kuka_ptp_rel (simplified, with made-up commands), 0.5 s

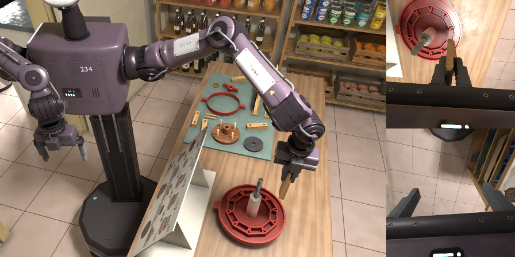R joints 152 13 -126 131 -37 36 -155, 322 -35 1097, 0 0 -100, 0 100 0, 110. L joints -28 129 -8 65 -66 48 68, 423 645 1116, 0 0 -100, 28 96 0, 15. Torso joints 783. Base. Camera 979 338 1856, -72 3 -70, 2 100 2

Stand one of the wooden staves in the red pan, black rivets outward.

L: PTP_REL {A1 -6.31, A2 -6.51, A3 4.12, A4 2.21, A5 6.70, A6 -7.54, A7 4.21}
L: GRIP(0.0)
